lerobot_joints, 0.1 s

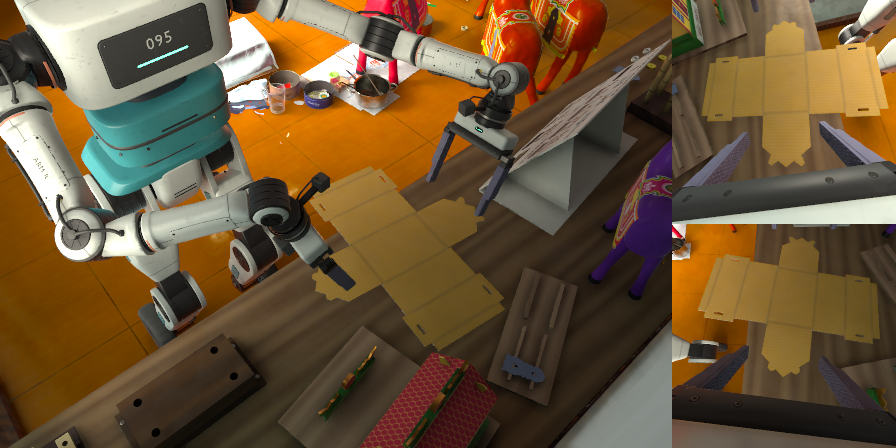R joints 59 7 -61 76 -115 82 -25, 508 83 79, 5 41 -91, 99 -12 -1, 128. L joints 54 45 -31 53 -104 98 -96, 552 402 84, 6 -42 -90, -100 1 -7, 128. Torso joints 339. Base. Camera 998 -308 951, -49 41 -77, 64 77 0
{"right_j1.pos": 59.5, "right_j2.pos": 7.0, "right_j3.pos": -60.8, "right_j4.pos": 76.4, "right_j5.pos": -115.4, "right_j6.pos": 81.6, "right_j7.pos": -25.4, "right_grip.pos": 100, "left_j1.pos": 54.4, "left_j2.pos": 45.2, "left_j3.pos": -30.6, "left_j4.pos": 53.4, "left_j5.pos": -103.5, "left_j6.pos": 97.8, "left_j7.pos": -95.8, "left_grip.pos": 100, "t1.pos": 339.2, "forward.pos": 0.0, "left.pos": 0.0, "turn_left.pos": 0.0}

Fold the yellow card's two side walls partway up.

{"right_j1.pos": 60.8, "right_j2.pos": 4.0, "right_j3.pos": -62.4, "right_j4.pos": 72.5, "right_j5.pos": -116.9, "right_j6.pos": 81.7, "right_j7.pos": -24.9, "right_grip.pos": 100, "left_j1.pos": 62.9, "left_j2.pos": 40.0, "left_j3.pos": -36.0, "left_j4.pos": 38.3, "left_j5.pos": -108.3, "left_j6.pos": 99.8, "left_j7.pos": -106.6, "left_grip.pos": 100, "t1.pos": 339.2, "forward.pos": -0.2, "left.pos": 0.0, "turn_left.pos": 0.0}
